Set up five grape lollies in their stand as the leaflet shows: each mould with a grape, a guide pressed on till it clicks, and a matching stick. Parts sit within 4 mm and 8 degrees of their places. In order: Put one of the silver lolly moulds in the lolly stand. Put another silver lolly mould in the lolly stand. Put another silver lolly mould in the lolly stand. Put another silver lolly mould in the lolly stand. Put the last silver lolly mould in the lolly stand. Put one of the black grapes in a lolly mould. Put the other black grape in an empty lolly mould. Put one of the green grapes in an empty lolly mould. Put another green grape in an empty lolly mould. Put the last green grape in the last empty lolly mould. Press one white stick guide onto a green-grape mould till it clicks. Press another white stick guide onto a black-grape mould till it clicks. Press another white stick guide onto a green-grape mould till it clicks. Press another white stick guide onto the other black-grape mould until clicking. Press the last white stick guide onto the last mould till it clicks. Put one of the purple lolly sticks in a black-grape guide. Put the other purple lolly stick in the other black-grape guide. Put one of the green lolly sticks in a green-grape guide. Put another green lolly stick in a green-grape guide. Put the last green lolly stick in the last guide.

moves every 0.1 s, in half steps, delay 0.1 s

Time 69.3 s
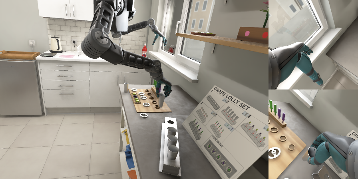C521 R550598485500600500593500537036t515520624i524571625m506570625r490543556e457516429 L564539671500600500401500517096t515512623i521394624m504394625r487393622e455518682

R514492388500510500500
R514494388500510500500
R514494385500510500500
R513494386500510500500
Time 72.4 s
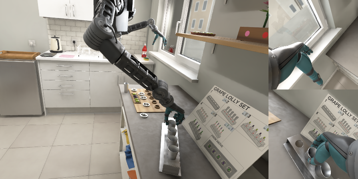C521 R556613436500600503597500522038t513518625i524571625m506571626r490543556e462510426 L564539671500600500401500517096t515512623i521394624m504394625r487393622e455518682

R500494500t501485500i500516500m500517500r500498504
R498480501500498500500t501489500i500514500m500514500r500499505
R495468511500496500500r500499505
R486468532500490500500r500499506
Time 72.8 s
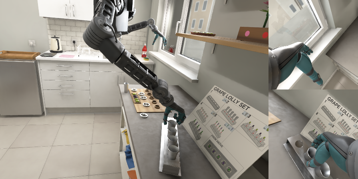C521 R555611436500600503597500523064t514506625i524585625m506586626r490541559e462508425 L564539671500600500401500517096t515512623i521394624m504394625r487393622e455518682

R473478556500480500500t501500500r500499505
R461490581500472500500
R454494598500466500500
R451496608500464500500r500500501
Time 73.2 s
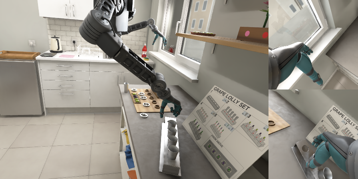C521 R549606449500600502592499538067t515505625i524588625m506588625r490541565e458502423 L564539671500600500401500517096t515512623i521394624m504394625r487393622e455518682

R451496608500464500500
R450498606500464500500
R450498606500462500500
R450496606500462500500
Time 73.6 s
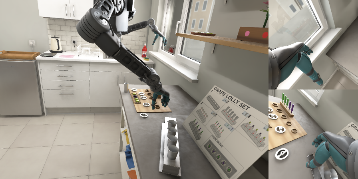C521 R540605469500600502581499559067t515505625i524588625m506588625r490541566e457502423 L564539671500600500401500517096t515512623i521394624m504394625r487393622e455518682

R453496607502464499500e505516507
R450496606500464500500
R451496605500462500500
R450498606500462500500
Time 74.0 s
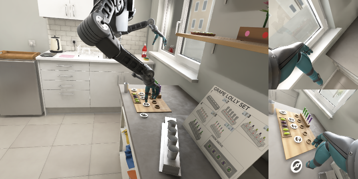C521 R528604494500600501560499580067t515505625i524588625m506588625r490541566e458508425 L564539671500600500401500517096t515512623i521394624m504394625r487393622e455518682

R453496607500464500500
R450496606500464500500
R450496606500464500500
R450496606500464500500
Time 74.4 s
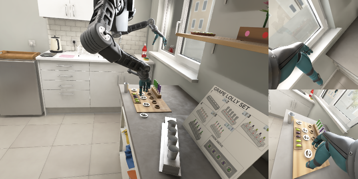C521 R519603513500600501539499592067t515505625i524588625m506588625r490541566e459515429 L564539671500600500401500517096t515512623i521394624m504394625r487393622e455518682

R453496607500464500500
R453496607500462500500
R451496605500462500500
R450496606498464501500
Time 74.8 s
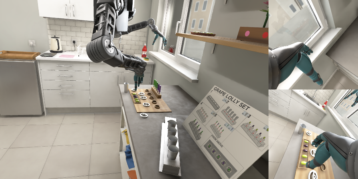C521 R509603536500600501513499599067t515505625i524588625m506588625r490541566e463528438 L564539671500600500401500517096t515512623i521394624m504394625r487393622e455518682

R450496606498464501500
R450496606500464500500
R452498602500464500500
R456500594500468500500
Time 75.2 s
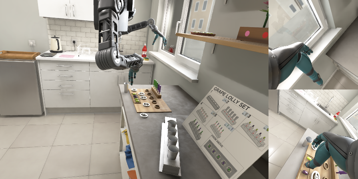C521 R498602558500600500486500599067t515505625i524588625m506588625r490541566e470540453 L564539671500600500401500517096t515512623i521394624m504394625r487393622e455518682

R463504582500472500500
R475514554500482500500
R487522526501490502500
R496518508
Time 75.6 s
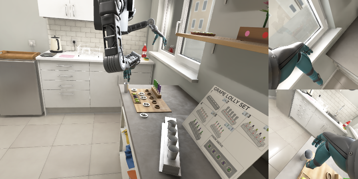C521 R490604576501600500466500594067t515505625i524588625m506588625r490541566e476547469 L564538671500600500401500517096t515512623i521394624m504394625r487393622e455518682

R500506503500498500500
hold
hold
R499500498
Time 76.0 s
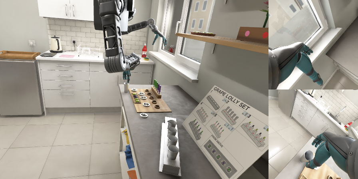C521 R490605576500600500464500593067t515505625i524588625m506588625r490541566e476548469 L564539671500600500401500517096t515512623i521394624m504394625r487393622e455518682

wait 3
R500506500t500504500i500495500m500495500
R503514500
R503522500t500504500i500495500m500495500
R503528500t500504500i500495500m500495500
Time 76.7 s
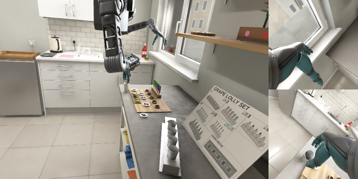C521 R490606576500600500465500594061t515508625i524584625m506584626r490541566e476548469 L564539671500600500401500517096t515512623i521394624m504394625r487393622e455518682

R501530502t500504500i500495500m500495500
R500528500t500504500i500495500m500495500
R500520500t500504500i500495500m500495500
R500512500t500504500i500495500m500495500
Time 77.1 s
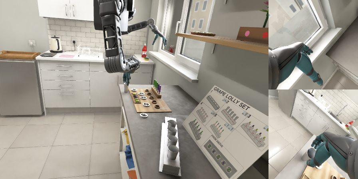C521 R490613576500600500465500594049t515513625i524577625m506577626r490541566e476548471 L564539671500600500401500517096t515512623i521394624m504394625r487393622e455518682

R501506502t500504500i500495500m500495500
Rt500504500i500495500m500494500
Rt500505500i500495500m500495500
Rt500505500i500495500m500497500
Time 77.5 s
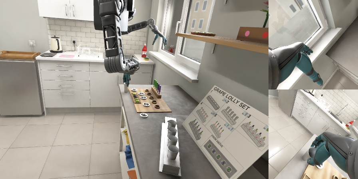C521 R490614576500600500465500593039t515517625i524572625m506572626r490541566e476548471 L564539671500600500401500517096t515512623i521394624m504394625r487393622e455518682

Rt500501500i500499500
Rt500506499i500498500m500497499r500500499
R500496497t500510498i499496499m500495498r500500497
R500482497t501513498i499495499m500493498
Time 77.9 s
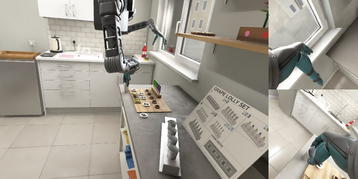C521 R490614576500600500465500594037t515518625i524570626m506570626r490541565e476548471 L564539671500600500401500517096t515512623i521394624m504394625r487393622e455518682

R504466492500504500500r500500497
R514462475500510500500t501513498i499493499m500492498r500500497
R526468450500516500500
R540476425500524500500r500500497
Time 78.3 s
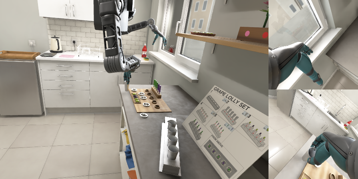C521 R491608574500600500468500595036t516519625i523569626m506570626r490541562e475547468 L564539671500600500401500517096t515512623i521394624m504394625r487393622e455518682

R550482408501530502500
R555486400501534502500r500501497
R555488398500534500500
R555488398500534500500
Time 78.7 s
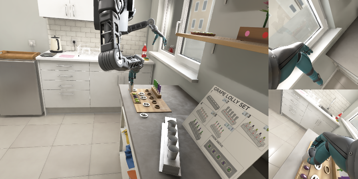C521 R503604553499600501491499600036t516519625i523569626m506569626r490541558e469537448 L564539671500600500401500517096t515512623i521394624m504394625r487393622e455518682

R557490397500534500500r500501498
R557492397499534498500
R556492399499534498500
R556492399500534500500
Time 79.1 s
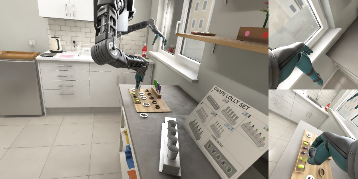C521 R515602532500600500516500599036t516519625i523569626m506569626r490542556e465525436 L564539671500600500401500517096t515512623i521394624m504394625r487393622e455518682

R557492397500534500500
R557492397500534500500
R556492399500534500500
R556492399500534500500
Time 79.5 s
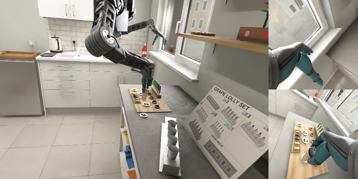C521 R525600513500600501537500593036t516519625i523569626m506569626r490542556e463516429 L564539671500600500401500517096t515512623i521394624m504394625r487393622e455518682

R555490398499534498500
R557492397499534498500
R558492398500534500500
R558492398500534500500
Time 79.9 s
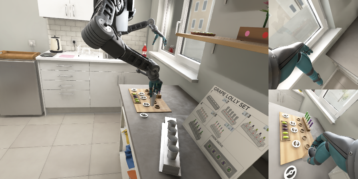C521 R537599491500600500559500581036t516519625i523569626m506569626r490542556e461507425 L564539671500600500401500517096t515512623i521394624m504394625r487393622e455518682

R555490398500534500500
R555490398500534500500
R555492400500534500500
R550496408499532498500
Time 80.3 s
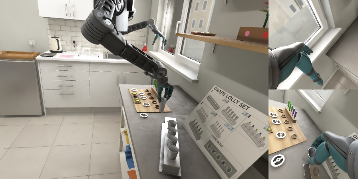C521 R549597470500600501577500564036t516519625i523569626m506569626r490542556e461503423 L564539671500600500401500517096t515512623i521394624m504394625r487393622e455518682

R542500421497526500500
R528512449498516501500
R516522474500510500500
R506518491
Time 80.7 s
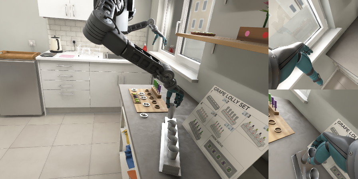C521 R558597453499600500588500548036t516519625i523569626m506569626r490542556e463503423 L564539671500600500401500517096t515512623i521394624m504394625r487393622e455518682

hold
hold
hold
hold
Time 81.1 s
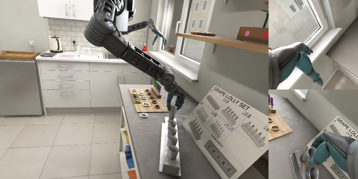C521 R559600452500600500589500546036t516519625i523569626m506569626r490542556e463505424 L564539671500600500401500517096t515512623i521394624m504394625r487393622e455518682

R502506499
R503512498501500502500
R503524500
R503536500
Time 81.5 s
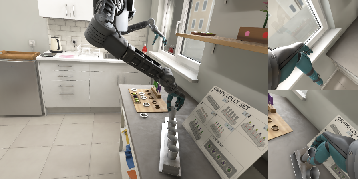C521 R559601452499600501589500546036t516519625i523569626m506569626r490542556e464506424 L564539671500600500401500517096t515512623i521394624m504394625r487393622e455518682

R500546500
R500550500
R500540500
R500526500
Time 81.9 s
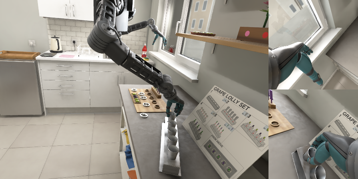C521 R559612452499600501589500547036t516519625i523569626m506569626r490542556e466513428 L564539671500600500401500517096t515512623i521394624m504394625r487393622e455518682

hold
hold
hold
R500500500502500499500t500507499i500497499m500496499
Rt499500500i500499500m500499500
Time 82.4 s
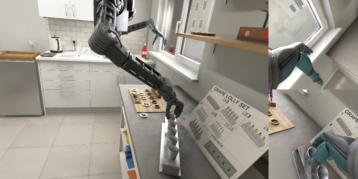C521 R559613452499600501589500546036t516518625i523569626m506569626r490542556e466514428 L564539671500600500401500517096t515512623i521394624m504394625r487393622e455518682

R500498500t500498500i500502500m500502500
Rt500496500i500504500m500504500
Rt500491499i500514499m500513499r500499502
R499496498t500492500i500512500r500499505
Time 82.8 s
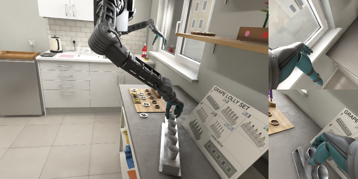C521 R559613452500600502589500546043t515515625i524572626m506573626r490542556e466514428 L564539671500600500401500517096t515512623i521394624m504394625r487393622e455518682

R499488498t500498500i500507500m500507500r500498506
R500478500t500502500m500501500r500498506
R500466500r500499505
R500458500
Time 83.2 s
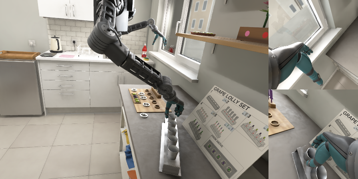C521 R559610452500600502589500546057t515510624i524582626m506582626r490540562e465513427 L564539671500600500401500517096t515512623i521394624m504394625r487393622e455518682

R500464500r500501502
R500474500
Rr500500501
R500496500
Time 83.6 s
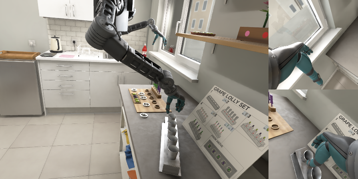C521 R559603452500600501589500546056t515511624i524582626m506582625r490540566e464508425 L564539671500600500401500517096t515512623i521394624m504394625r487393622e455518682

hold
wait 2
Rt500498501i499503501m500495498
Rt500491501i497511501m499482489
Rt500483500i495518499m499469472
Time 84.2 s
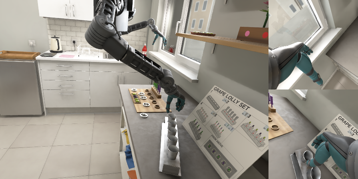C521 R559603452500600502589500546058t515508625i522587627m506574622r490540566e464508425 L564539671500600500401500517096t515512623i521394624m504394625r487393622e455518682

Rt500480498i494518497m500469461
Ri495512497m503482464
Rm502494479
Rm500499491
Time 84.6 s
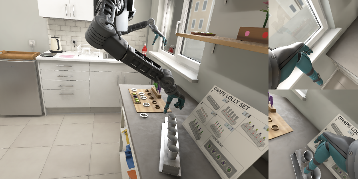C521 R559603452500600502589500546071t515488623i516606624m507544577r490540566e464508425 L564539671500600500401500517096t515512623i521394624m504394625r487393622e455518682

Ri499500500
hold
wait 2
R493502515501494502500t500510502i500484502
R487504534505488504500t500511502i500483502
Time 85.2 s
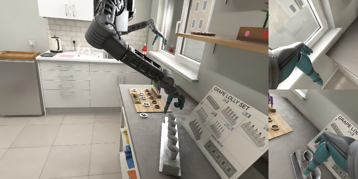C521 R559603453499600502588500548067t515490624i515601625m507543575r490540566e464508425 L564539671500600500401500517096t515512623i521394624m504394625r487393622e455518682

R477508558509480506500t500514501i500486501
R471510574510474508500t500510500i500490500
R465514586511470509500t500508499i500490499
R462514592511468509500t500509499i500490499
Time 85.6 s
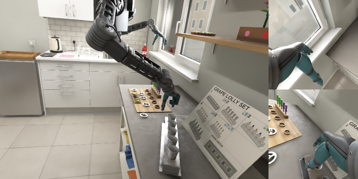C521 R553605468493599508578500562042t515506625i515582626m507543575r490540566e465511427 L564539671500600500401500517096t515512623i521394624m504394625r487393622e455518682

R462514595512466511500t500510500i500488500
R463514597511466512500t500511500i500488500
R466514595511466512500t500510500i500489500
R463514594509466513500t500509500i500495500
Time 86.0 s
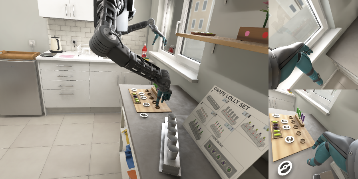C521 R545607486484598513563500578025t515517625i515570625m507543575r490540566e467516430 L564539671500600500401500517096t515512623i521394624m504394625r487393622e455518682

R463514594509466513500t500510500i500496500
R463514597508466514500t500500499m500500499e537536532
R465514596507466517500t500504499i501492499m500500498r500500498e544536538
R465514596506466515500t500501500i500499500m499500500r499500500
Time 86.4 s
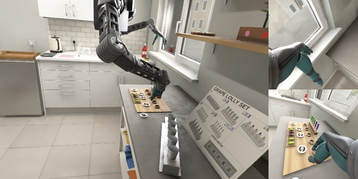C521 R537610506471595513542500591014t515524624i515564625m507543574r490540566e473524436 L564539671500600500401500517096t515512623i521394624m504394625r487393622e455518682

R463514597506468515500t500506499i500497499m500500499r500500499
R463516597504468517500t499502501i499503501m500500501r500500501
R466514597501466516500t500501500i500499500
R464514599501466516500t501504499i501495499m500500499r500500499
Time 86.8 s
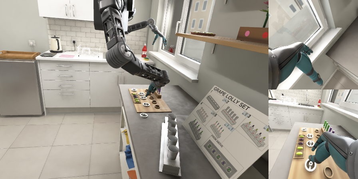C521 R528613528456590506515500599010t515528624i515563625m506543574r490540566e485535450 L564539671500600500401500517096t515512623i521394624m504394625r487393622e455518682

R462514600501466516500t500502500i500501500m500501500r500500501
R463516597501468516500
R469516588499472513500m500500501r500500501
R473518573498476511500
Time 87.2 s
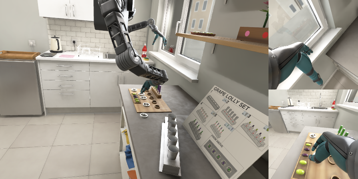C521 R520617548446584496492500600008t515530624i516563625m506544574r490540567e494541468 L564539671500600500401500517096t515512623i521394624m504394625r487393622e455518682

R482524547499482508500
R491526526
R496518508498498501500
hold
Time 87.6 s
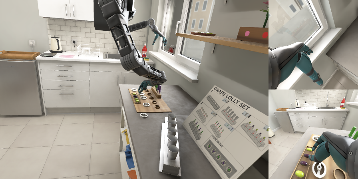C521 R517621555443582490484501599008t515530624i515563625m506544574r490540566e497543477 L564539671500600500401500517096t515512623i521394624m504394625r487393622e455518682

R500500500500500500500
hold
hold
R497506500
R492512499
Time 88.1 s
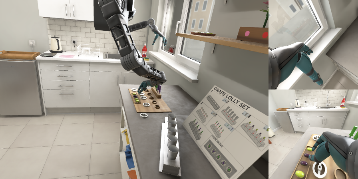C521 R517621555443582490484501599008t515530624i515563625m506544574r490540566e497543477 L564539671500600500401500517096t515512623i521394624m504394625r487393622e455518682

R486522498
R480528497
R478530496
R480528497e494504502
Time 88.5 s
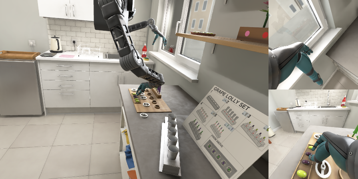C521 R513627554443582490484501599008t515530624i515563625m506544574r490540566e495545478 L564539671500600500401500517096t515512623i521394624m504394625r487393622e455518682

R486520498502500499500e498502501
R494512499
R496508498
hold
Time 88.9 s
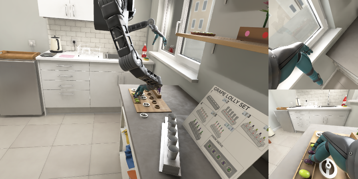C521 R511629554444582491484500599008t516530624i515563625m506544574r490540566e495545478 L564539671500600500401500517096t515512623i521394624m504394625r487393622e455518682

hold
R497502500t499504500i500497500
Rt499504499i500496499m500500499r500500499
R496500498t500506499i501494499m500500497r500500497
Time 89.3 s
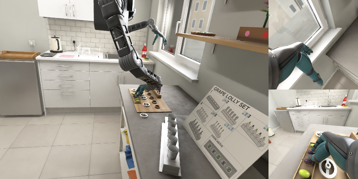C521 R511630554444582491484500599006t516532624i516561625m506544574r490540566e495545478 L564539671500600500401500517096t515512623i521394624m504394625r487393622e455518682

R497500500t500506499
Rt500504499m500500497r500500497
Ri500497499m500500497r500500497
Rm500500497
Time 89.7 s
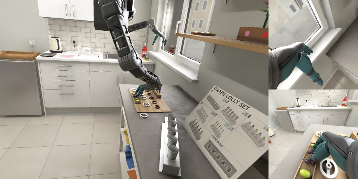C521 R511630554444582491484500599004t516533624i516560625m507544570r490540562e495545478 L564539671500600500401500517096t515512623i521394624m504394625r487393622e455518682

Rr500501498
hold
hold
R500482500
R500462497
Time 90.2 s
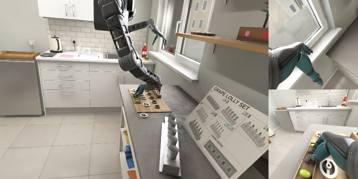C521 R511629554444582491484500599004t516533624i516560625m507544569r490541560e494545477 L564539671500600500401500517096t515512623i521394624m504394625r487393622e455518682

R504452485500506497500
R505456469501512494500
R509468447500520490500
R514480429501528484500
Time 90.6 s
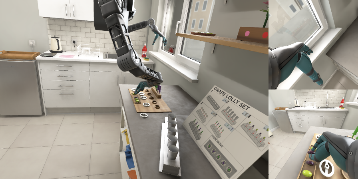C521 R511621551445583493488500599004t516533624i516560625m507544569r490541560e492543469 L564539671500600500401500517096t515512623i521394624m504394625r487393622e455518682

R516488418500532483500
R516490415500534483500
R519488416499534481500
R518488414496534481500
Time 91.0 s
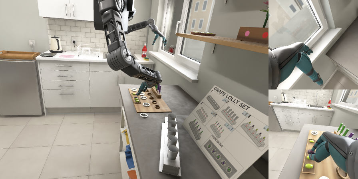C521 R515618535456589504510500600004t516533624i516560625m507544569r490541560e481537452 L564539671500600500401500517096t515512623i521394624m504394625r487393622e455518682

R516490415496534481500
R517490417496534481500e451448441
R517488417495534482500
R517488417493534483500
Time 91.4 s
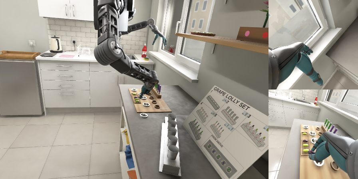C521 R520616518471595511534500594004t516533624i516560625m507544569r490541560e469527438 L564539671500600500401500517096t515512623i521394624m504394625r487393622e455518682

R516490418491534484500
R516490418489534484500
R519490419489534484500
R519490419489534484500
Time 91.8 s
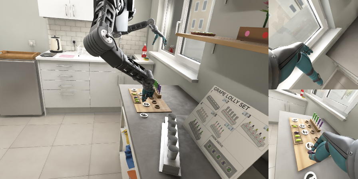C521 R524613500485598510557500582004t516533624i516560625m507544569r490541560e461516429 L564539671500600500401500517096t515512623i521394624m504394625r487393622e455518682

R519490419487534485500
R519490419485534486500
R520490420485534489500
R518490421485534489500
